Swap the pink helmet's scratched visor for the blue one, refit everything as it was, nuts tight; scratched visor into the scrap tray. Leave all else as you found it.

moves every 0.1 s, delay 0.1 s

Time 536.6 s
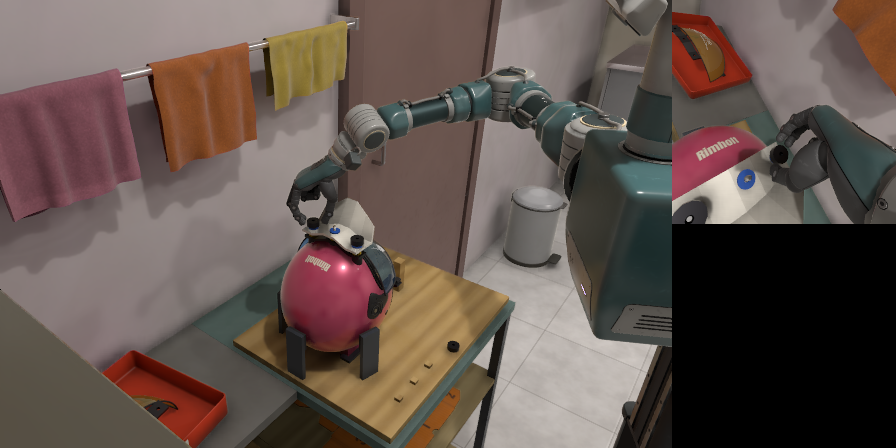C530 R490639497501600500400501503032t514524624i524570625m506571625r490540563l478539557e591581523

R502499501500461501500t501500500r500500502
R501499500500461501500e491499500
R501499499501459500500r500500501l500500501
R501499499501456500500
R501500499500452500500
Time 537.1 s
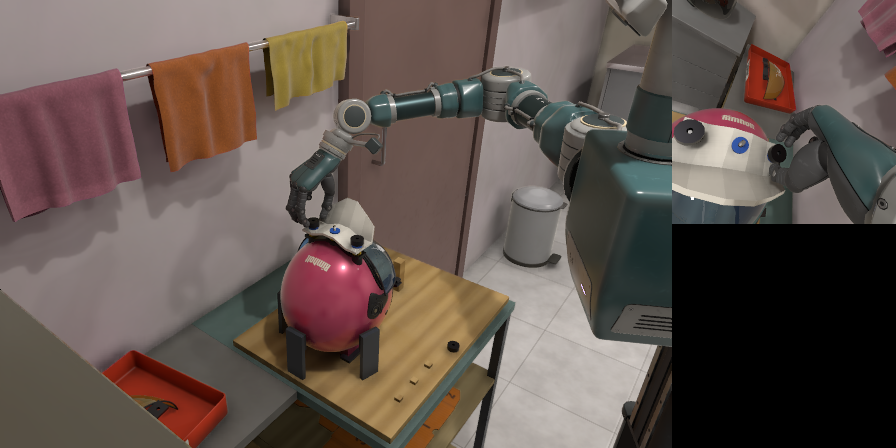C530 R490639497500600501422501438032t515524624i524570625m506571625r490540565l479539559e588580522

R501500499500449500500
R500499499500447500500e453502486
R500499498501447500500
R500498498501447501500
R501499498501446500500
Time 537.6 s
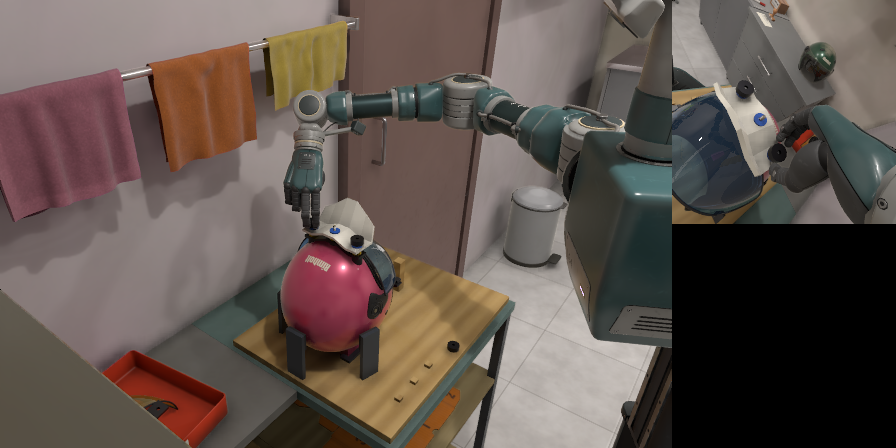C530 R490639498500600500500500400032t515524624i524570625m506571625r490541566l479539560e568582517

R501499499501453500500
R501499499501472499500e474497484
hold
R502499500501498500500
hold
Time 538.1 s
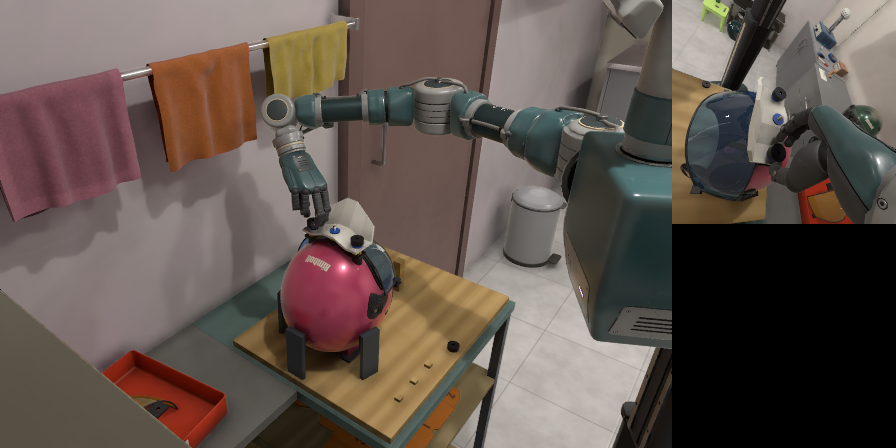C530 R489639498500600499551499414032t515524624i524570625m506571625r490541566l479539560e553582509

hold
R501502498t500502500i500498500m500496500
R501504499t500503500i500497500m500495500
R502503499501501500500t500503501i500497501m500495500
R501501499501502500500t500502501i500497501m500500501
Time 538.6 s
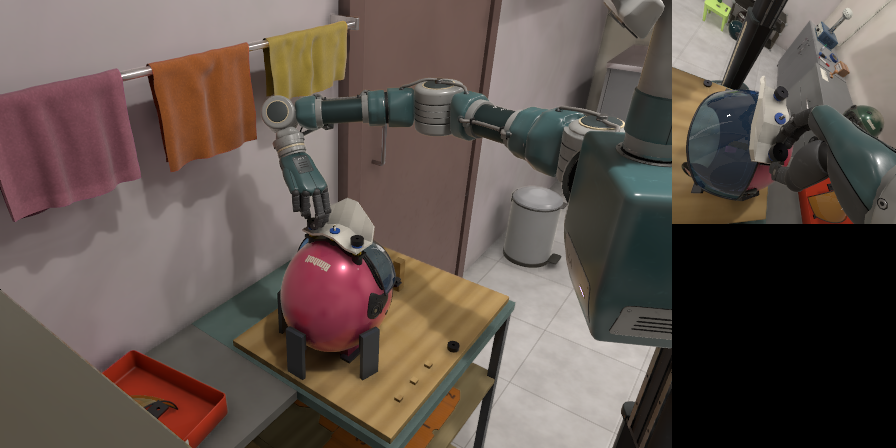C530 R489640498500600500552500414027t515526624i524568625m506567625r490541566l479539560e553583509

R501500499500504500500t500503500i500502500m500501500
R501500499500505500500i500499500m500499500
R502500499500508500500t500506499i499495499m500495499l500500499
R502499498500510500500t501513496i499490498m500491497r500500497l500500497
R502499499500511500500t502518494i499488497m500489496l501500497
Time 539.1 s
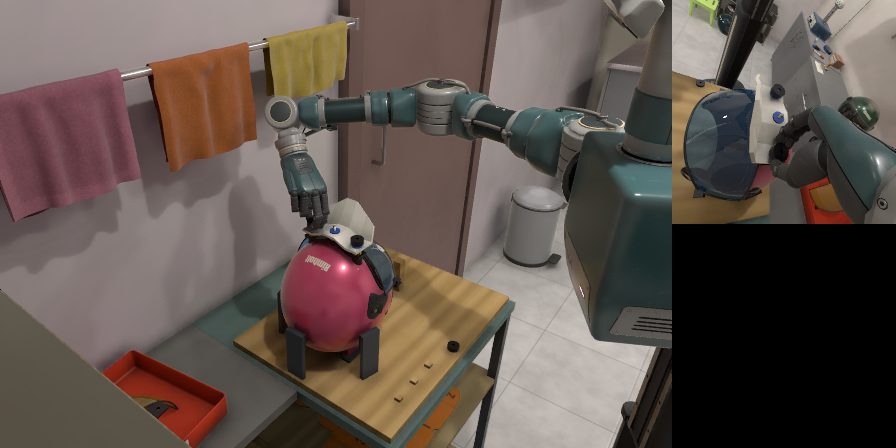C530 R490641498500600500543500410022t515530624i524567626m506566626r490540565l478539559e554583510

R501499499500511500500t502518494r500500497
R501498499500514500500t503519494i498489497m499490496r500500497l501501498
R502498499500516501500t504519494m499489496l500500498
R501498499500512501500t506521492i498488496m499488495r500500497l500500498
Rr500500497l500500498
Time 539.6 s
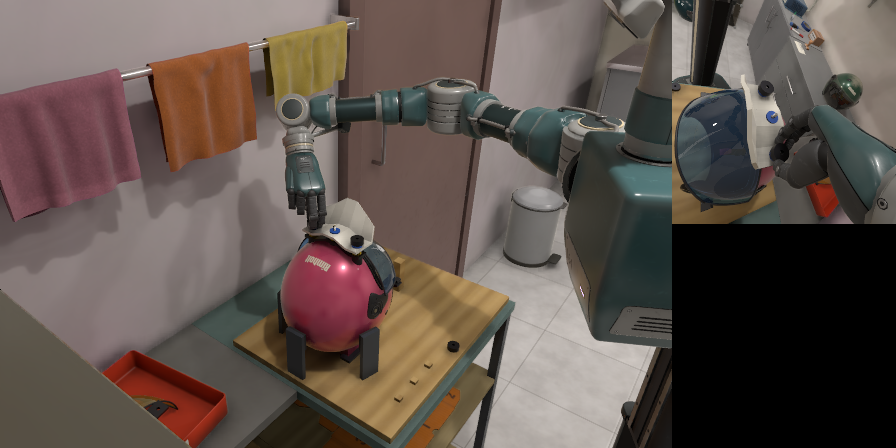C530 R490641498500600500521500402019t511531623i524564625m506565625r491540561l479540555e560584513

Rt508521493l500501498
Rt509520493i498489497r499501498l500501498
R501498499500501500500t509522492i497488496l500501498
R502499499500507500500t509523492m499487495r500501498
R503499499500513500500t509523492r500501499l500501499
R504499499500516501500t510523492
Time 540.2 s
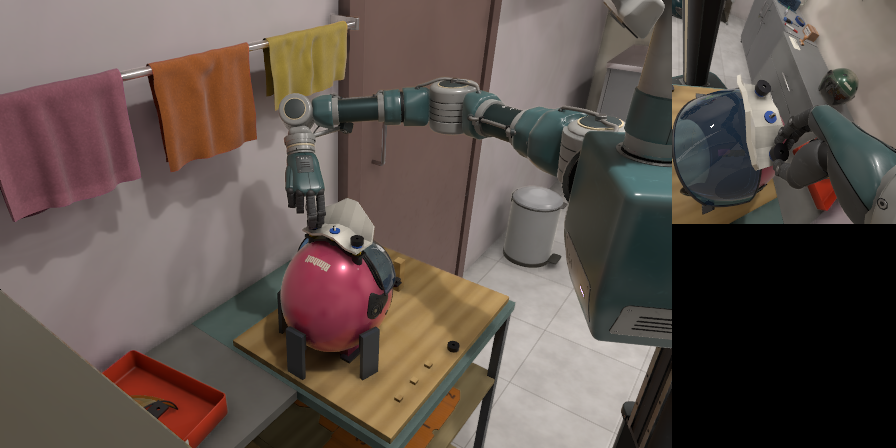C530 R490641498500600500516500401019t512531623i524564625m506565625r490541557l478541552e562584514

R503499498500515500500e513498506
R502498498500510500500t514522492r500501499
Ri498491497
Rt516521493m499487495
hold
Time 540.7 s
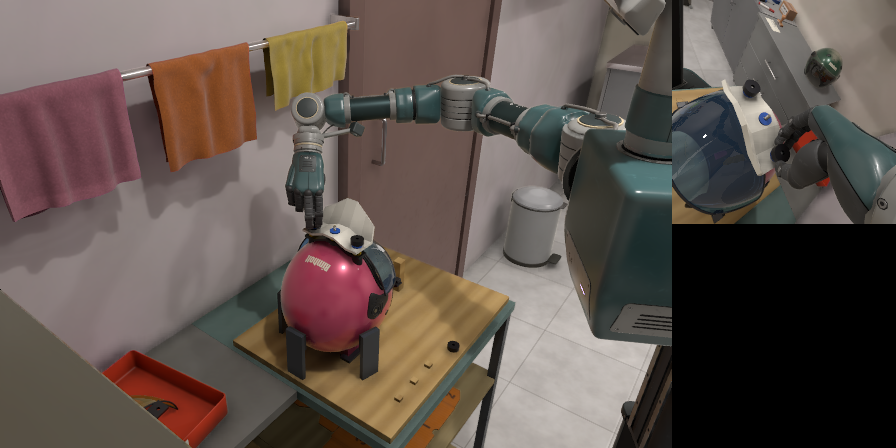C530 R490641498500600500497500400019t509531623i524563625m506566626r490542556l478542551e567583517

Rt516521493
Rt516520493i498492497m499488495
Rt508519494
R501498500t505519493i499492497m500487494
Rt504521492i498491497m500486494
hold
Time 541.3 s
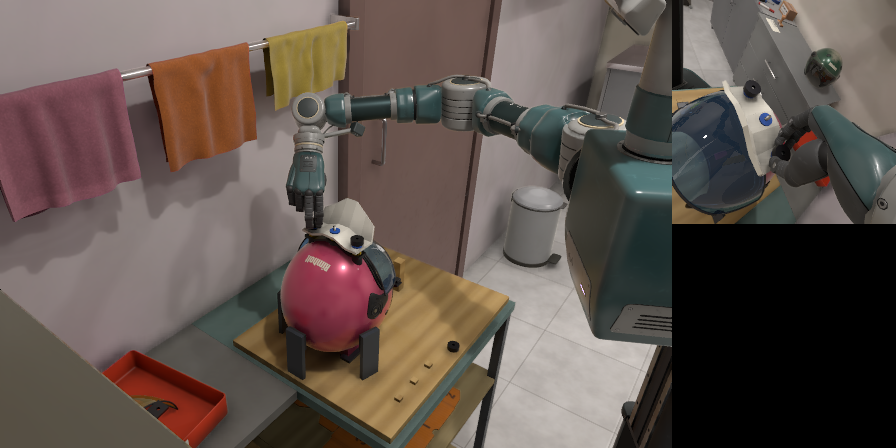C530 R491641498500600500497500400017t519532624i524562625m506566626r490543556l478542551e567583517

Rt503521492i498490497m500485494
Rt503522492
Rt502511496i499495498m500492497
Rt501500500i500500499m499500500
Rt500499500i500501500m499501500
Rt500499500i500501500m500501500
Rt500498500i500502500m500501500
Rt501497500i500502500m500502500
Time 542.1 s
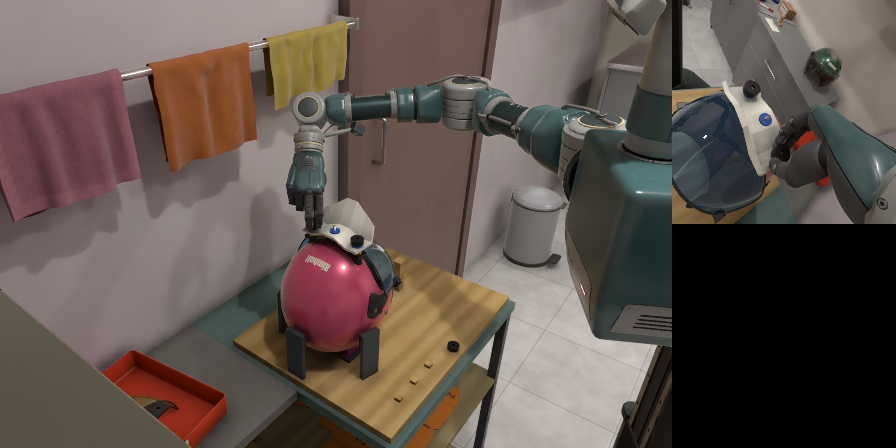C530 R491640498500600500497500400022t518530624i524565625m506569626r490543556l478542551e568583517

Rt499495500i500505500m500503499r500500503l501498502
Rt498495500r500499504l501497503
Rt497496500m500500499r500498507l500498505
hold
Rr500500504
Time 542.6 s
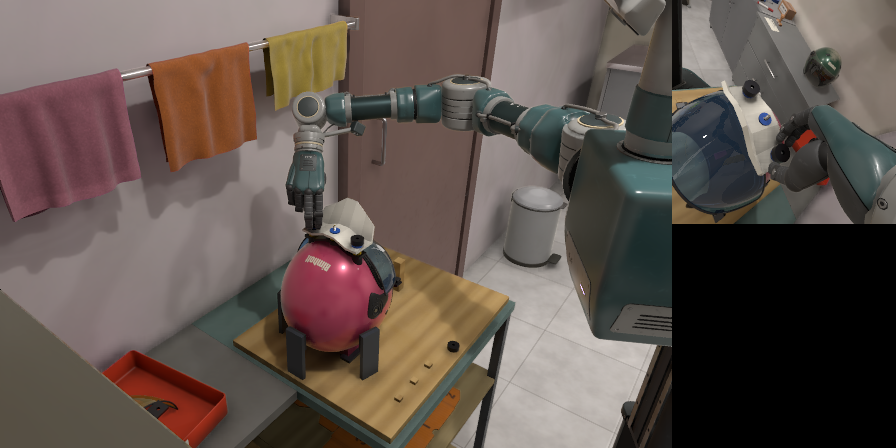C530 R491640498500600500497500400031t516524624i524570625m506571625r490541562l478539555e568583517

R501499498r500500502l501500502
R501495498m501500500r500500502
R501489498l500500502
R504481497r500500501l500500502
R508474494500501500500
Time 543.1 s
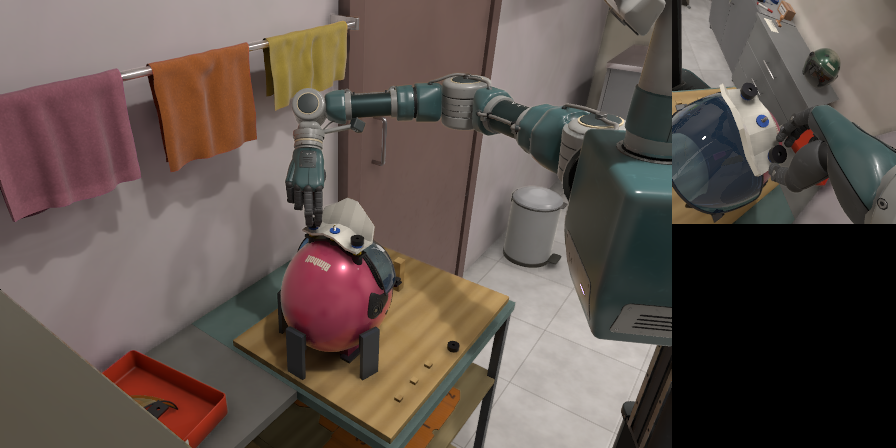C530 R491637498500600500497500400032t516524624i524570625m507570625r490541565l479539558e568583517

R518476486500502500500
R532485475500503500500
R542495468500504500500
R546498466500504500500
R546499466500504500500
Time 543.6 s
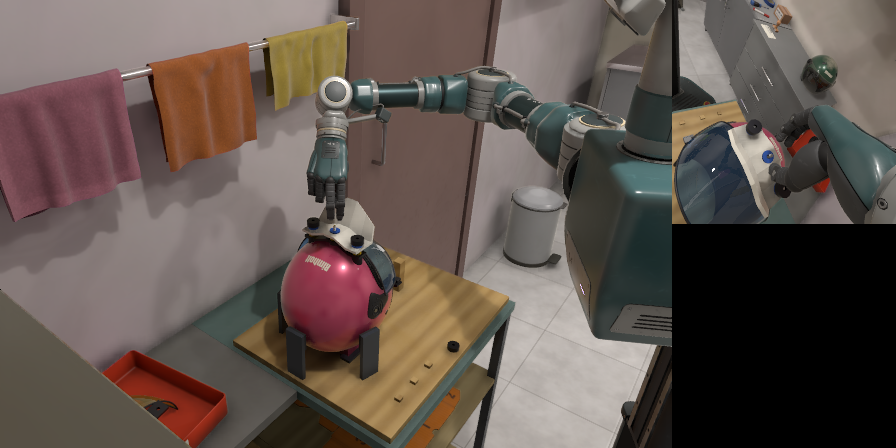C530 R504630488500600500492500400032t516524624i524570625m507570625r490541566l479539559e580580521

R547500468500504500500
R549504476499505499500
R551509488499505499500
R552516498499506500500
R550522504500505500500e556497493
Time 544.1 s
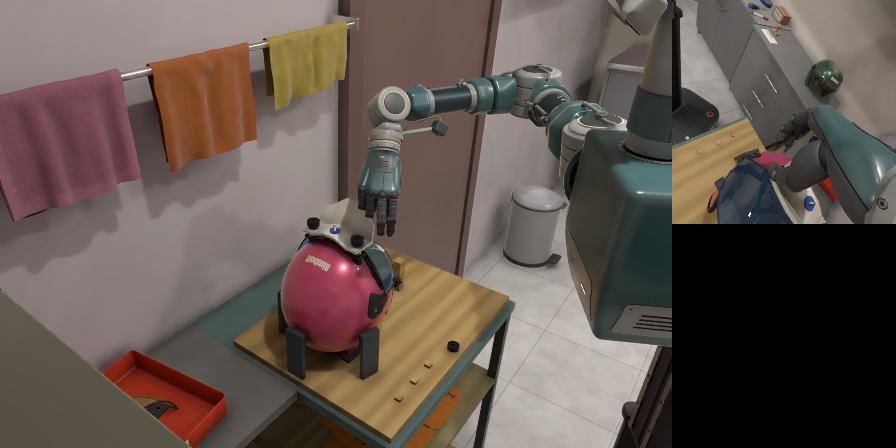C530 R529632477500600501484501401032t516524624i524570625m507570625r490541566l479539559e603579523

R546529506500505500500
R540535506500504500500
R534541505500504500500
R529546503500503499500
R524549502500503499500
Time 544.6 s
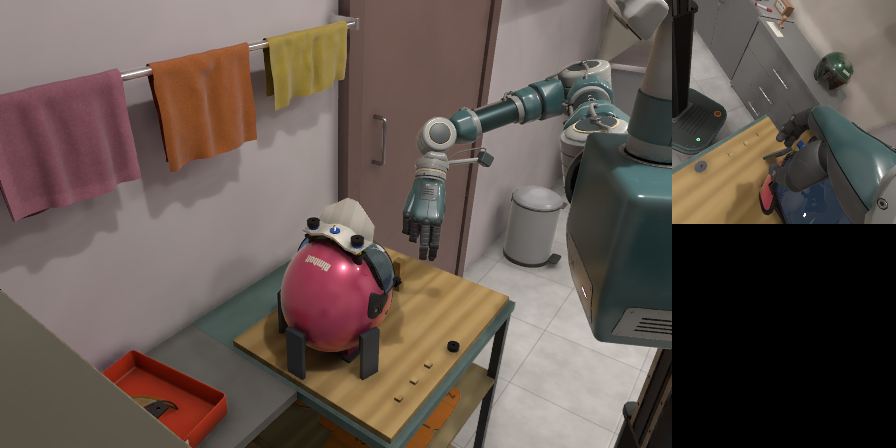C530 R550649480500600500476500403032t516524624i524570625m507570625r490541566l479539559e627576519

R520550502500503500500e503505500
R518551502500503500500
R517551502500502501500
R519553502500502500500
R519552502500502500500
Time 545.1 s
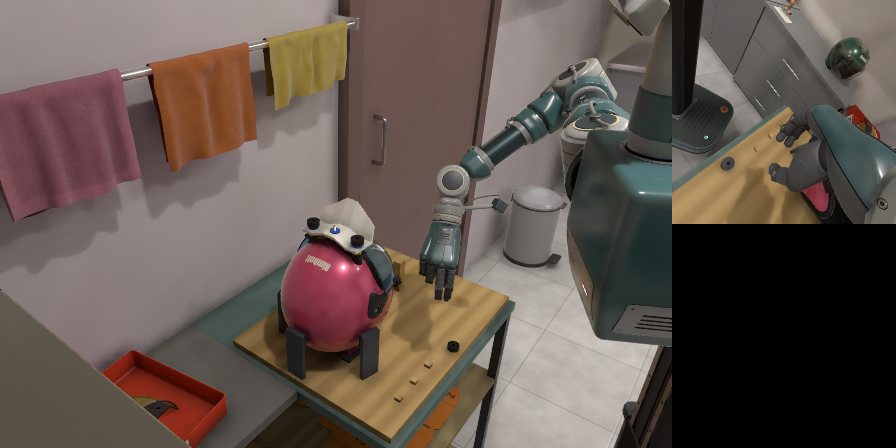C530 R560676481500600500471500404032t516524624i524570625m507570625r490541566l479539559e626577519

R518550501501502500500
R517547501501502500500
R514540501500502500500
R510528501500502500500
R505515500
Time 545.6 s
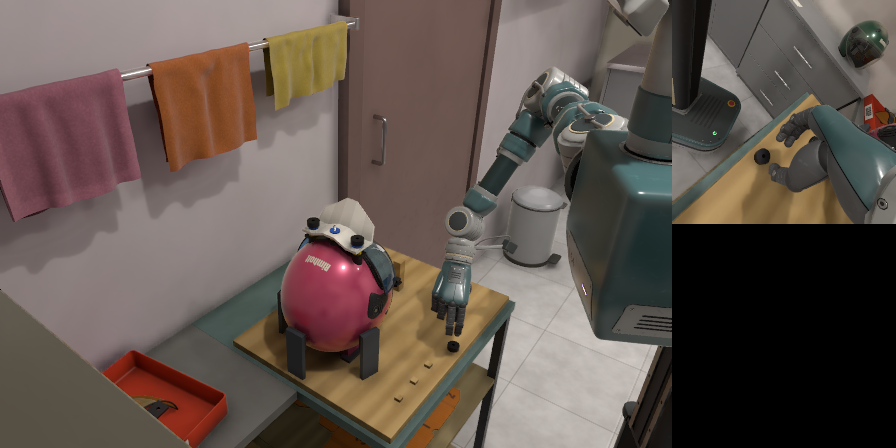C530 R569699482500600500468500405032t516524624i524570625m507570625r490541566l479539559e614582522

R503505499
hold
hold
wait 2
R499499498
hold
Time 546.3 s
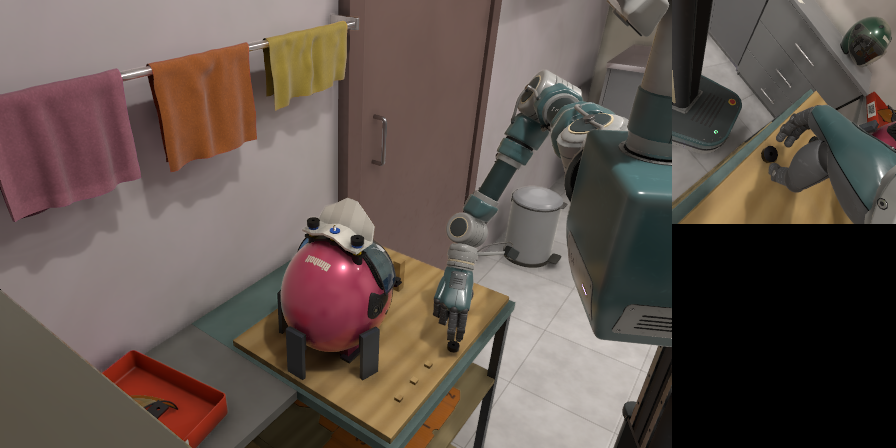C530 R570702482500600500467500405032t516524624i524570625m507570625r490541566l479539559e611583522

R499499498
R499499499
hold
hold
R500504497
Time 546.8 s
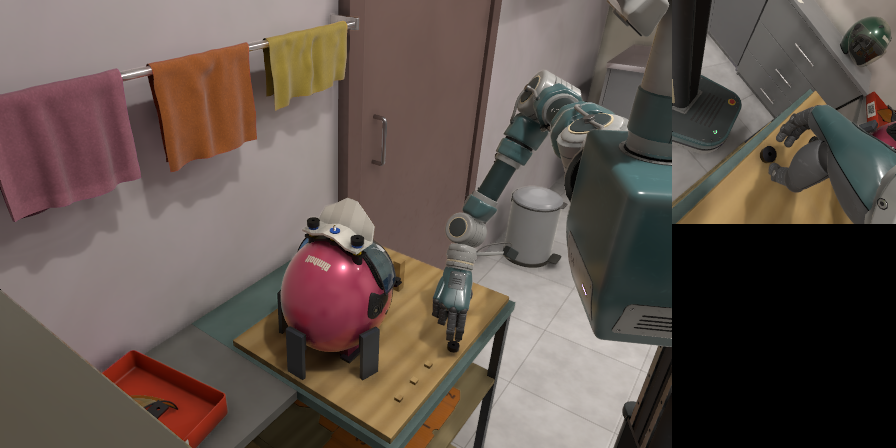C530 R569702482500600500467500405032t516524624i524570625m507570625r490541566l479539559e611584522

R500509496
R500517496
R500521497e484515500
R500520498e488514499
R500513498e495511499
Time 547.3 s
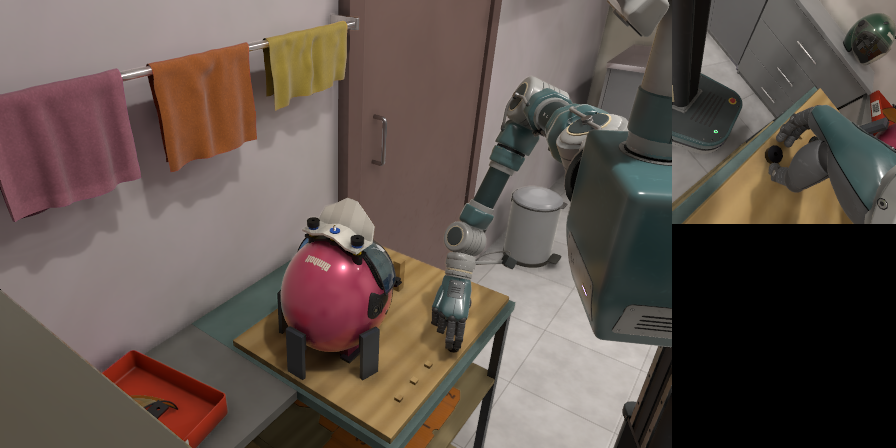C530 R569708481500600500467500405032t516524624i524570625m507570625r490541566l479539559e605587523

R501506498
hold
R500499499
hold
Rt499501500i500499500m500498500
Rt499503500i500497500m500496500
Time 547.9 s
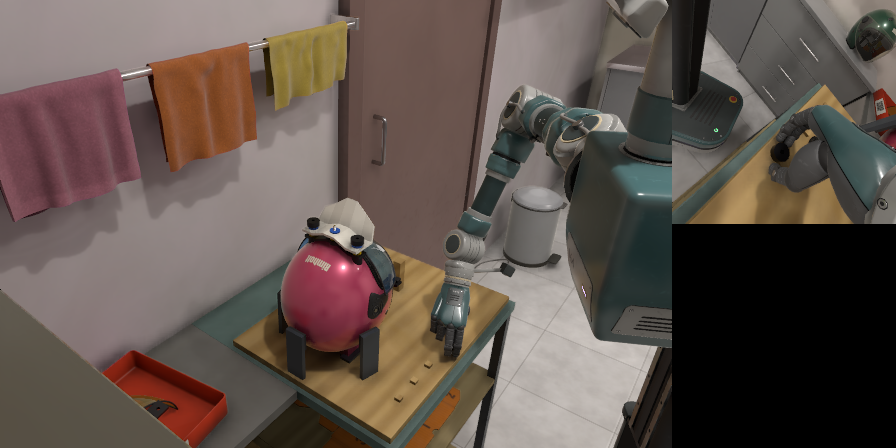C530 R569712481500600500467500405032t516524624i524570625m507570625r490541566l479539559e603591522

Ri500497500m500496500
Rt500503500i500496500m500496500
Rt500503500i500497500m500496500
Ri500496500
Ri500501500m500499500
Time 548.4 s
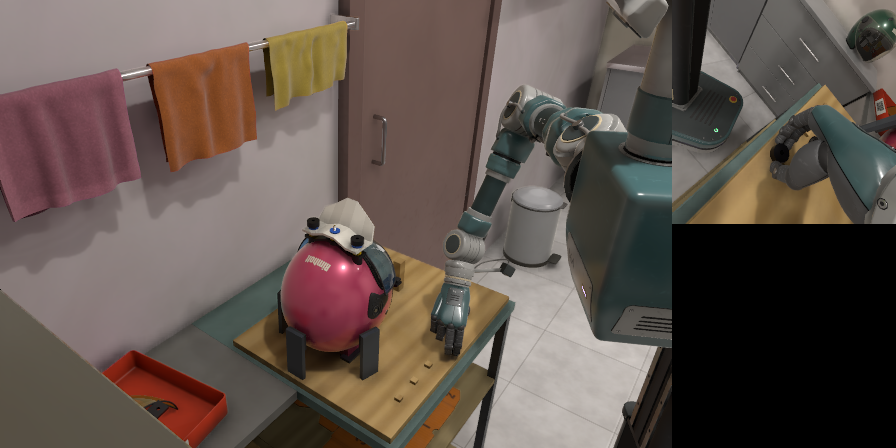C530 R569712481500600500467500405023t515527624i524565625m507565625r490541566l479539559e604590522

Rt501509498i499498499m499496498r500500498l500500498
Rt501516496i499494498m499493497r500500497
Rt501516495i499493498m499492497l501500497
Rt501516495i499492498m500491497r500500497
Rr500500497l501501498
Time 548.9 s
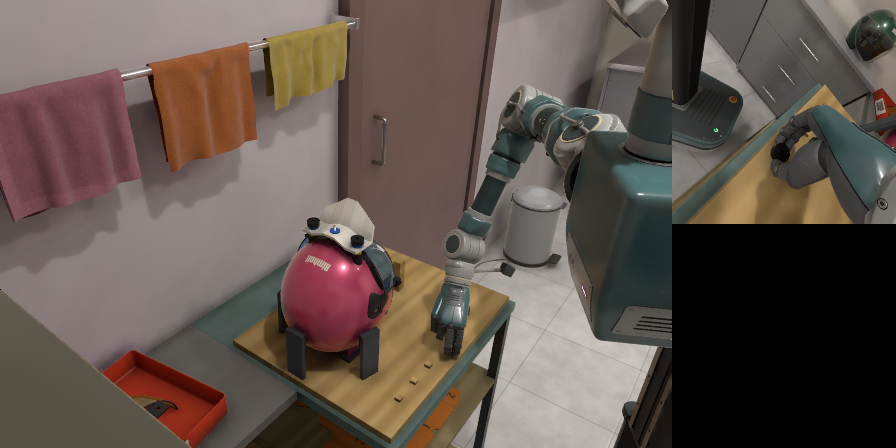C530 R569712481500600500467500405020t516530624i523565625m506565625r490541563l479539557e604590522

Ri499492498m500490496l501501498
Rr500500497l500500498
Rl500500498
R500498499r499501497l500500498
R500492499
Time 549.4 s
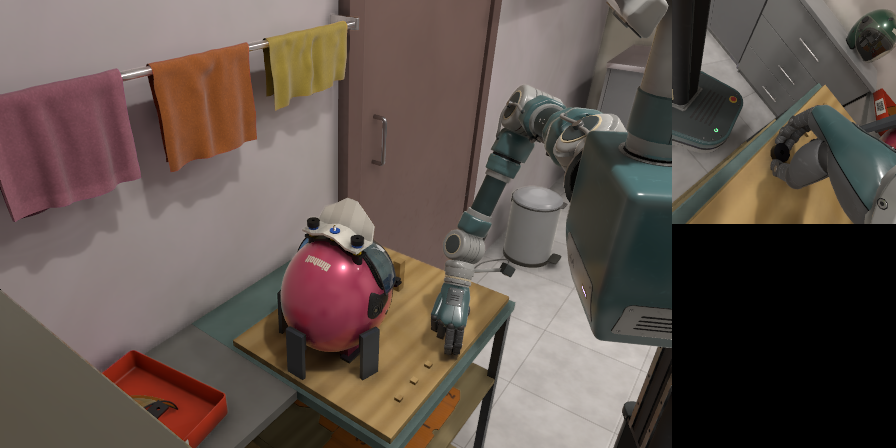C530 R569712481500600500467500405020t516530624i523564625m506564625r491541559l479540553e604590522

R500483499t500516495l500501498
R499469499500499500500
R497457498500498500500r500501499l500501499
R491449497500497500500
R487447497500495500500
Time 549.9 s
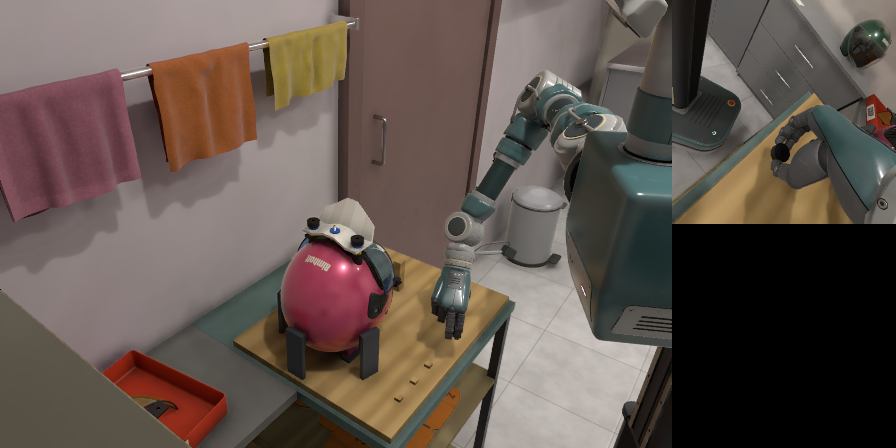C530 R568698481500600500469500405020t515530624i523564625m506564625r490542557l478541551e611584522

R483447497500494500500
R482447497500493500500
R482448497500493500500
R483448497500494500500
R483447497500494500500
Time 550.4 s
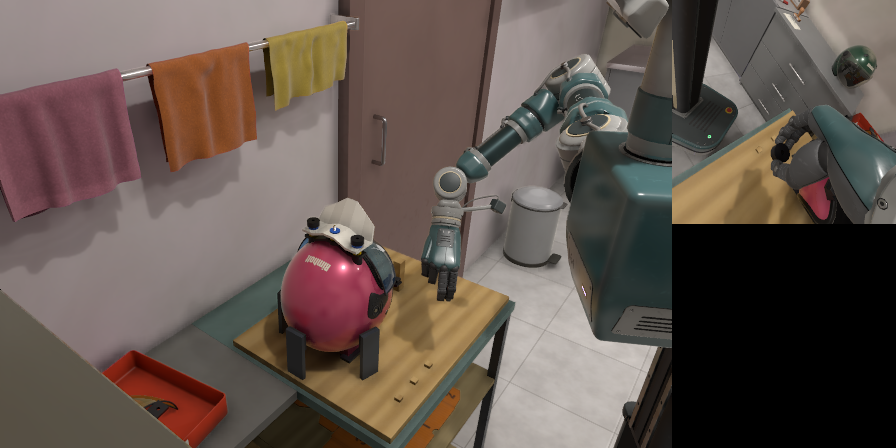C530 R559671480500600500480500402020t515530624i523564625m506564625r490542556l478541551e623575520

R482447497500493499500
R480448497500493499500
R477450495500492500500
R472453494499490500500
R466458494499489500500
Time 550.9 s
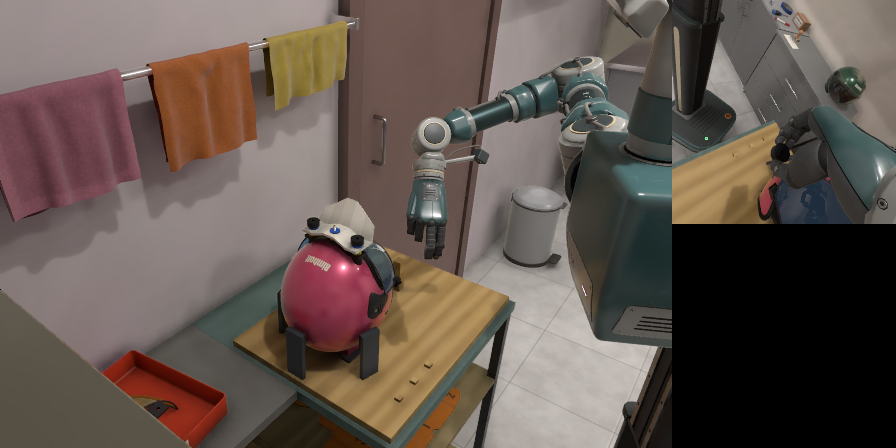C530 R549645479500600501492501400020t515530624i523564625m506564625r490542556l478541551e624575520

R459464493500487500500
R455471493500485500500
R451478495500484500500e436510503
R449483499500483500500
R449488509501482500500
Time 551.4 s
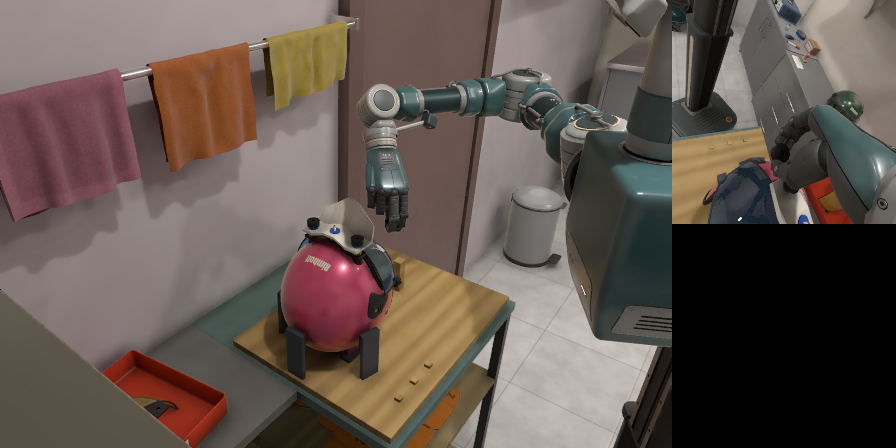C530 R526629477500600500518500402020t515530624i523564625m506564625r490542556l478541551e598582523

R452493517501482500500
R456495523501483500500
R461497523501484501500
R474503516501489501500
R488508508
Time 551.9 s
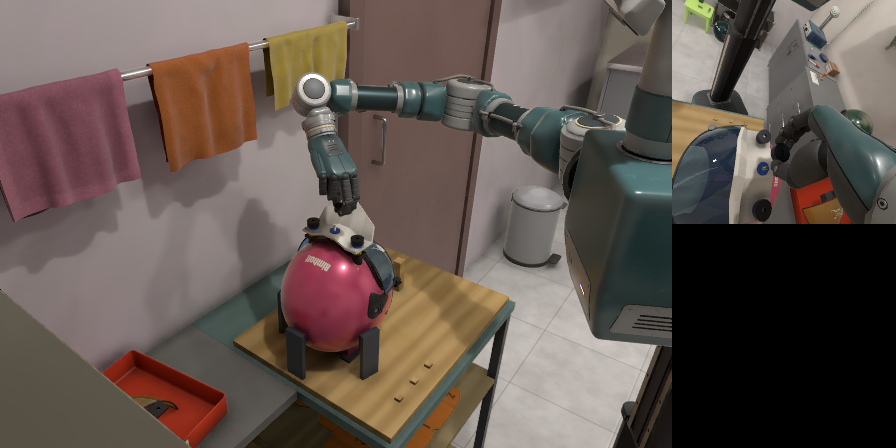C530 R502626487500600500546499411020t515530624i523564625m506564625r490542556l478541551e569584517

R498508503501498500500e496499498
hold
hold
R500500498
hold
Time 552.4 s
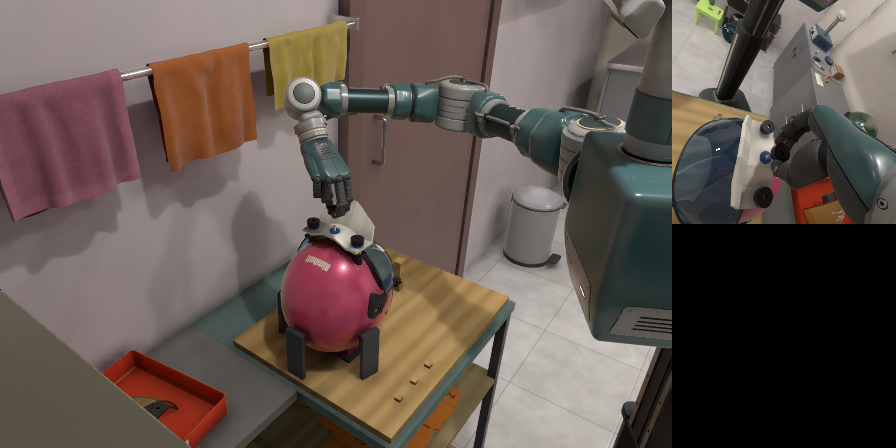C530 R501629489500600500549500413020t515530624i523564625m506564625r490542556l478541551e565584515

hold
hold
hold
R503500499
hold
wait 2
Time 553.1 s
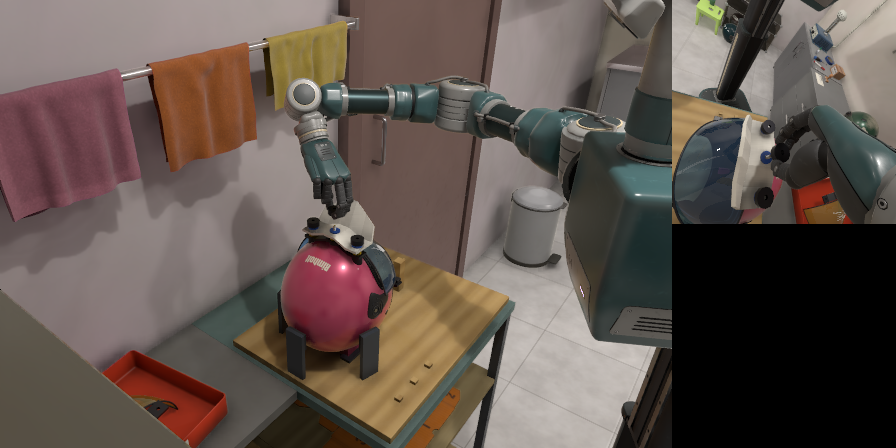C530 R501629489500600500549500413020t515530624i523564625m506564625r490542556l478541551e565584515

R502506498
R502512497
R502514497
R501512498
R501510499
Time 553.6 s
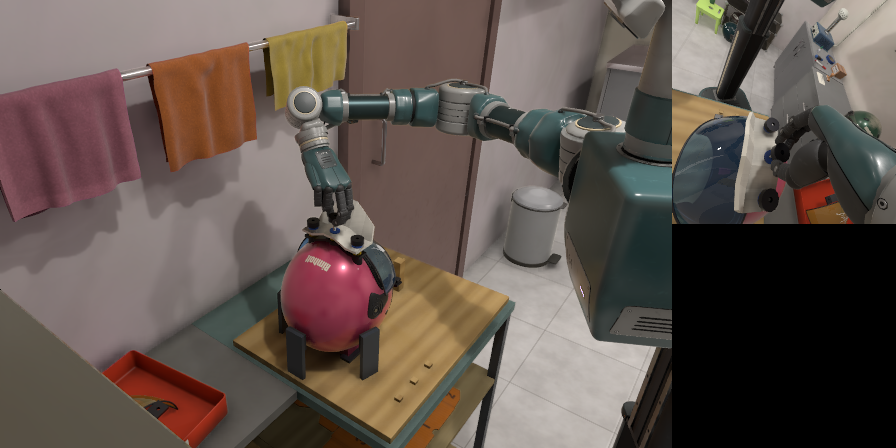C530 R501634488500600500549500413020t515530624i523564625m506564625r490542556l478541551e565586516

R501507499
hold
hold
hold
R501501499
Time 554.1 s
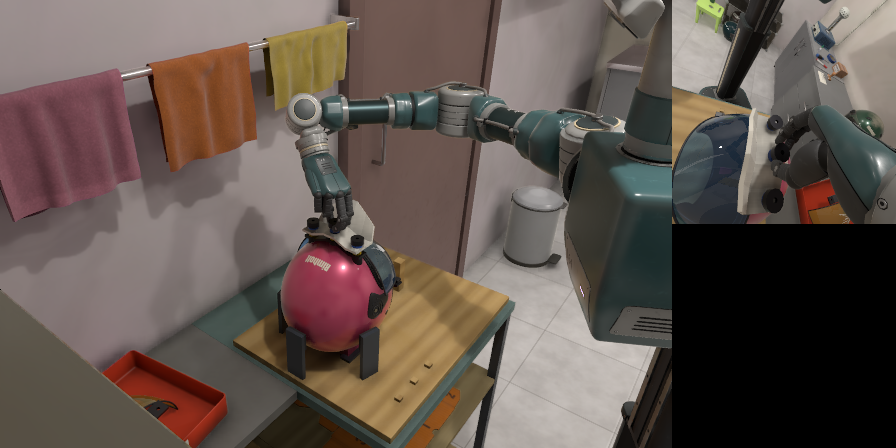C530 R501636488500600500549500413020t515530624i523564625m506564625r490542556l478541551e565587515

R501502499
R501502498
hold
hold
R501499499500506500500
R501499500500514500500
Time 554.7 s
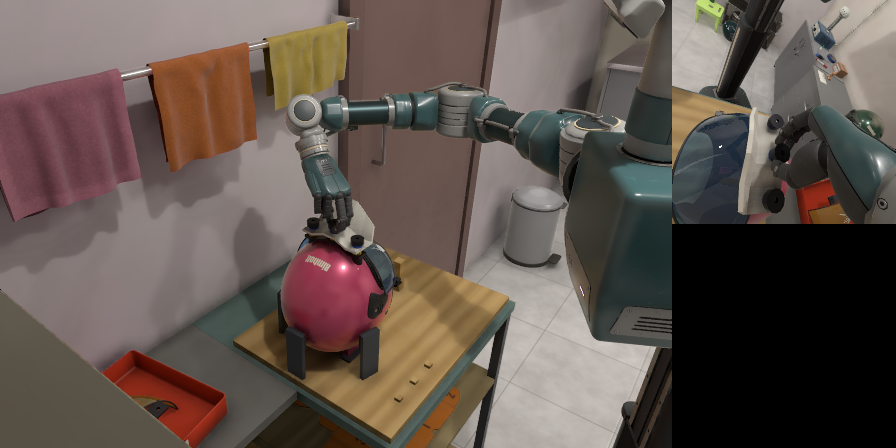C530 R501637488500600500548500412020t515529624i523563625m506564625r490542556l478541551e565587515

R502499500500530501500
R502499500500544501500e539495514
R502499500499552500500
R502499499499553500500
R502499499500553501500
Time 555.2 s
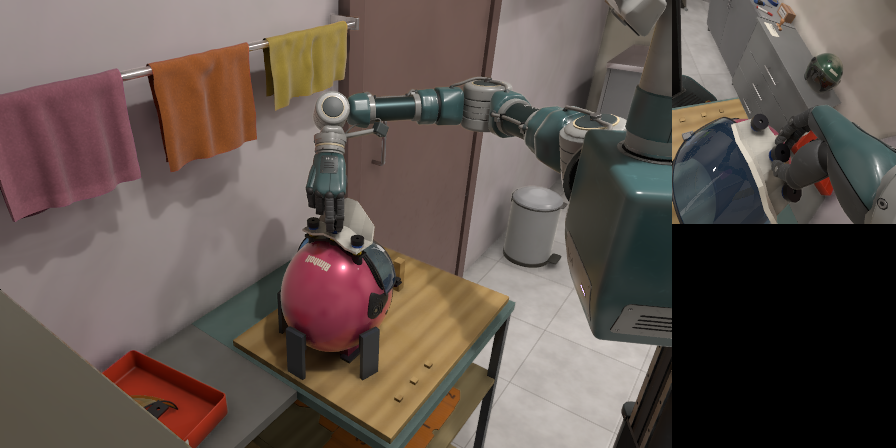C530 R501637488501600500485500401020t514530624i523563625m506565625r490542556l478541551e579586520

R502499499500553501500
R502499498499550501500
R501499498499547500500
R501499498500544500500
R501499497500542500500
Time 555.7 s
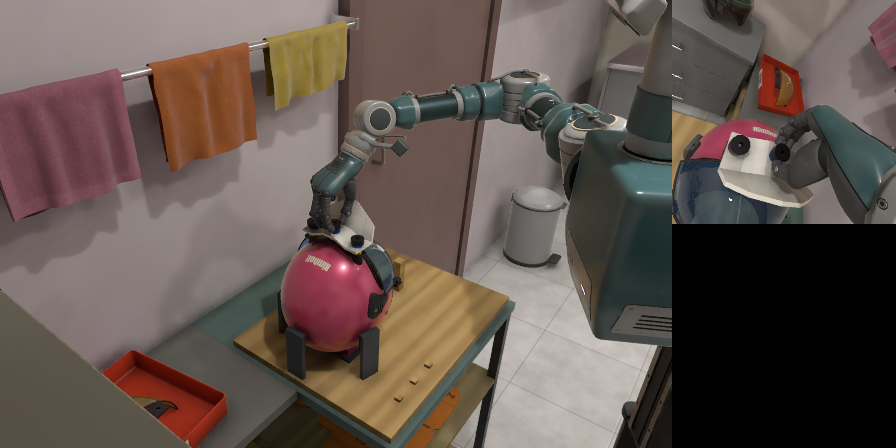C530 R501637488501600500415501448020t514530624i523564625m506565625r490542556l478541551e598582523

R502499497500542501500
R501499497500543501500
R501499497500544500500
R501499497500546500500e476504499
R500499497500550500500
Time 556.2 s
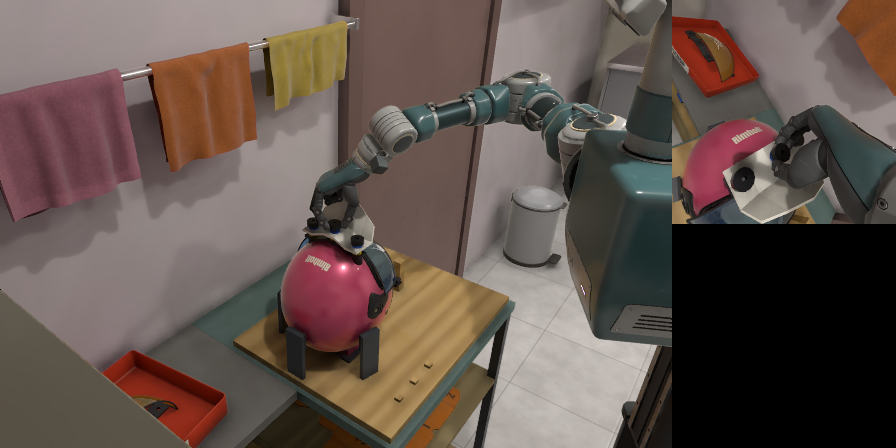C530 R501637488500600500402500520019t514530623i523564625m506565625r490542556l478541551e599582523

R500499497500553500500
R500499497500554500500
R500499498500553499500
R500499498500553499500e449508484
R501499498501540499500
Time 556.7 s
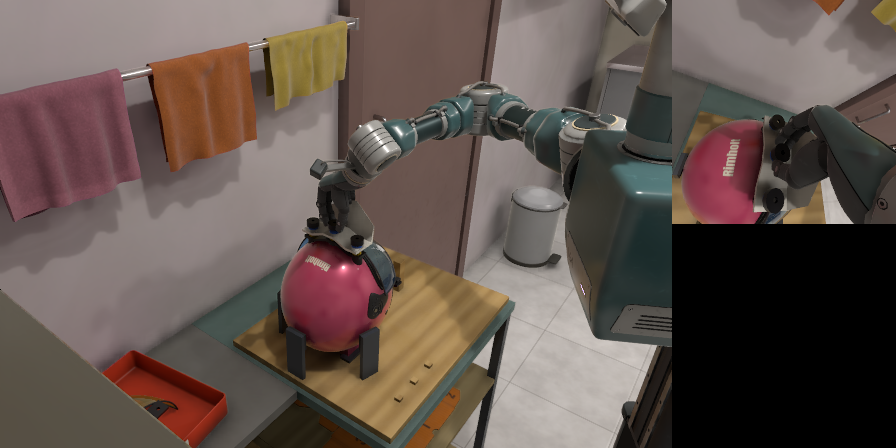C530 R501637488500600499457501590019t514530623i523564625m506565625r490542556l478541551e577587520

R501498498501521500500
Rt503515495r500501499l500501500
hold
R501499498
hold
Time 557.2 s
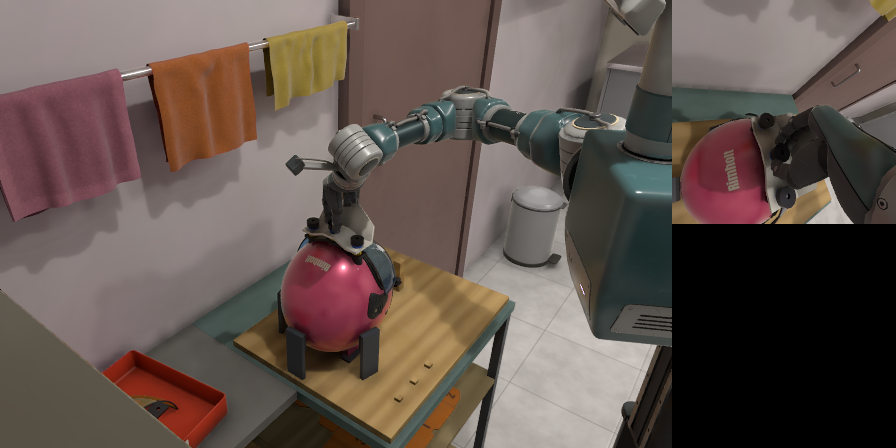C530 R501637488500600500483500599020t515530623i523564625m506564625r490543556l478542551e568589516

hold
hold
R501498499500499500500t501510498i499496499m500493498
R501497499500498500500t500502500i500499500m500498500
R501497498500498500500t500499500i500501500m500501500
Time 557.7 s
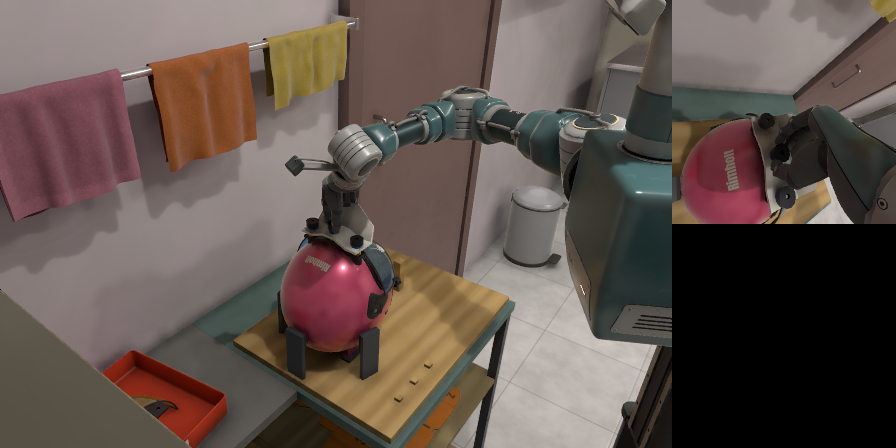C530 R501637488500600500482500598020t515529624i523564625m506564625r490543556l478542551e568589516

R501498498500494500500i500501500m500502500
R501498498500475500500t500499499i500502499m500502499
R502499499500456500500t500498500i500502500m500502500
R504499499501445500500t500497500i500503500m500502500
R504500499501442501500t500498500m500502500
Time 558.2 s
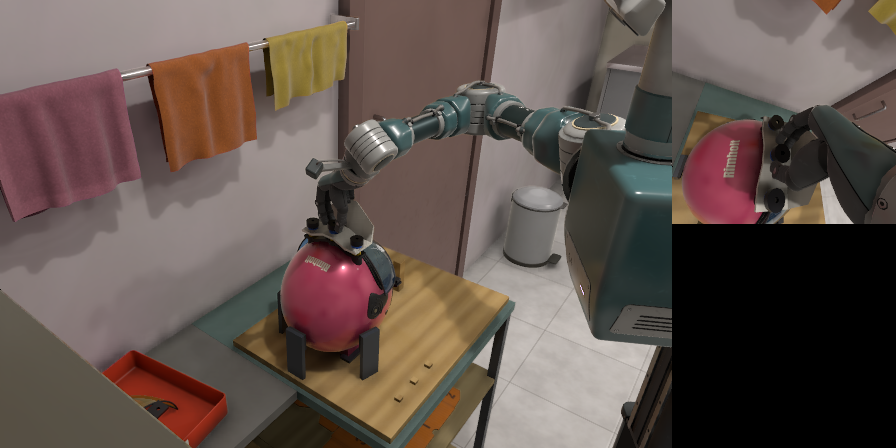C530 R501636487501600500443501582026t515527624i524567625m506568625r490543556l478542551e576587519

R502500498500443501500
R501499499500446500500m500501500r500500501l500500501
R501499499500451500500t500499500i500501500r500498504l501498503
R501499500500455501500r500499504l500499503
R501499500499458501500r500500503
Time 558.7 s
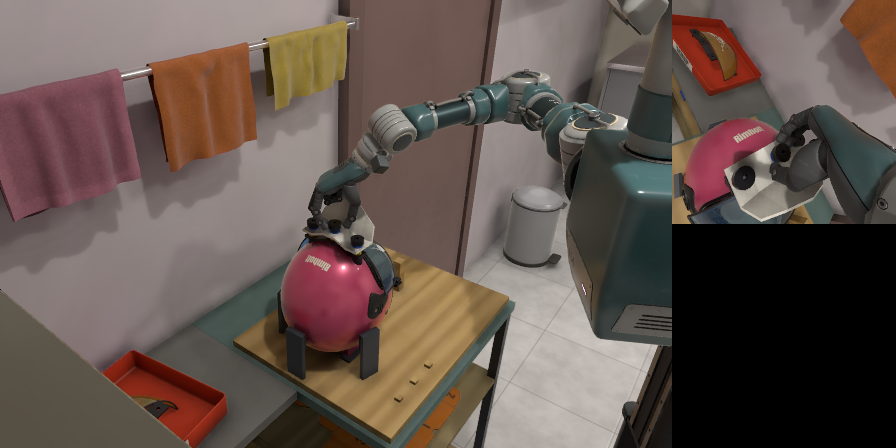C530 R502637487502600501400501503030t515525624i524569625m506570625r490542558l478541553e598582523

R501499501499459501500t500499501r500500503l500500502
R500499500500459501500r500500503
R500499500500458501500i500501501l501498504
R501499499500454500500r500500502e478502500
R501499499500451500500r500500502l501499503
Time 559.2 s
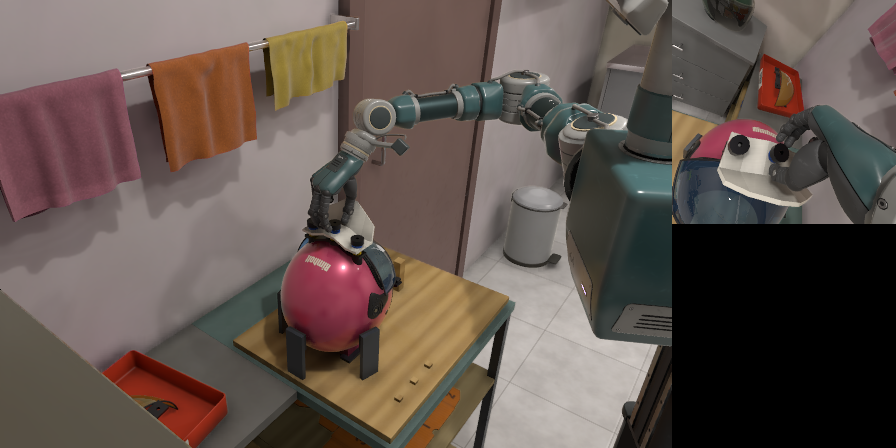C530 R501637488501600500424500435032t515524624i524570625m506570625r490542563l478539557e598582523

R500498499501447501500
R500500499501444501500r500499501l500500501
R500500499501442500500r500499501
R500499498501442500500e447505484
R500499498501442500500r500499501
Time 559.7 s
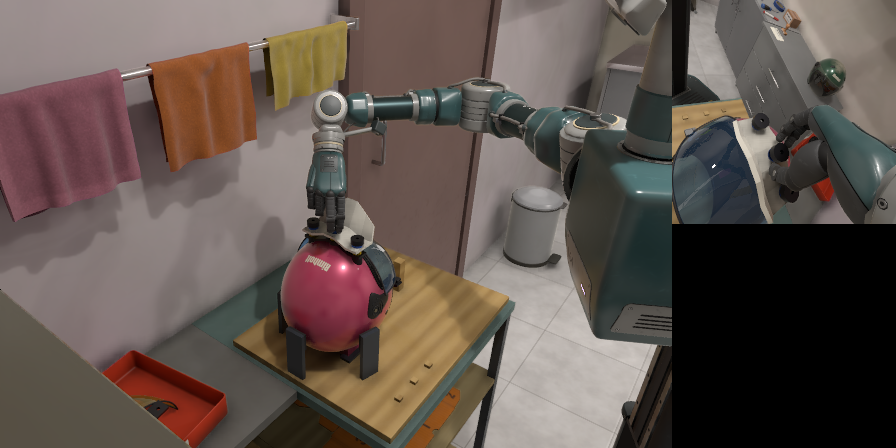C530 R501637489500600500510500400032t515524624i524570626m506570625r490541565l479539559e578586520

R501499499501442500500
R501500499502441499500e458492480
R500499499502444499500e465478482
R500498499502462500500
hold
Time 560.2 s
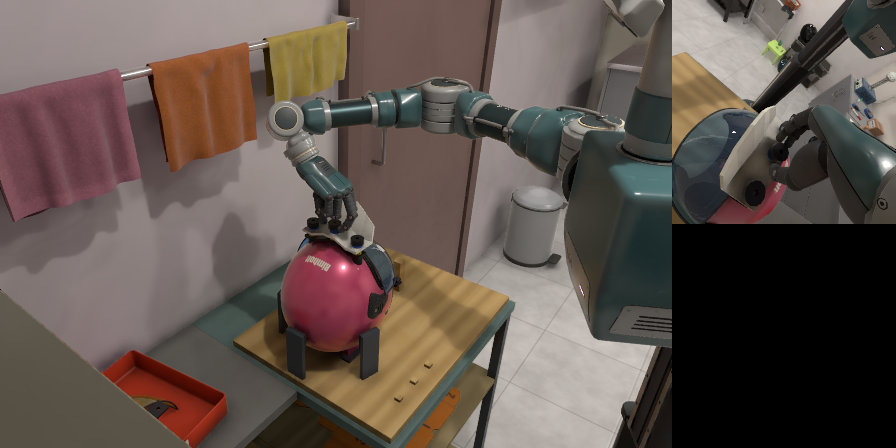C530 R500636488500600499589500454032t515524624i524570626m506570625r490540566l479539559e556583511

R503500500501497500500e498496499
R502500500
hold
Rt500503500i500496500m500498500
R501500499t500505500i500494500m500495500
